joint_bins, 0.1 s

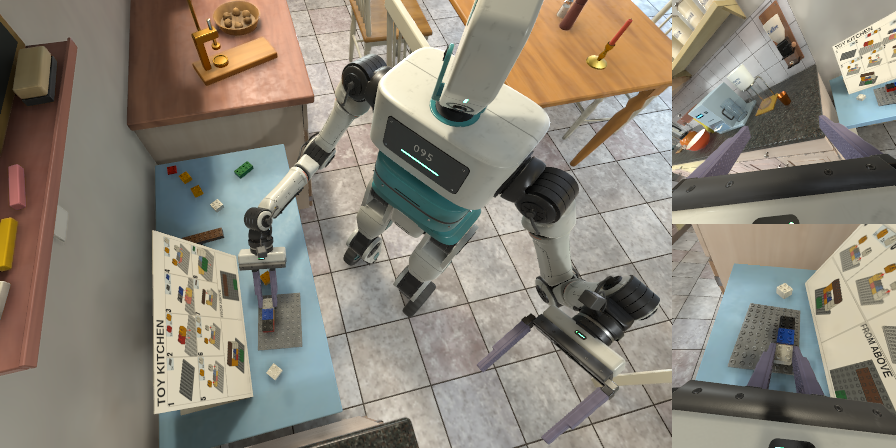R joints 12 17 -12 90 -133 62 -41, 547 -139 31, 48 52 -71, 74 -68 0, 30. L joints -5 33 60 144 -107 89 -30, 397 406 406, 92 -13 -37, -30 -85 -43, 128. Torso joints 393. Base. Camera 626 170 1078, -35 -29 -89, -68 73 3

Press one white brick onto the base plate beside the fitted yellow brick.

128 128 128 128 128 128 128 92 128 128 128 128 128 128 128 255 128 128 128 128
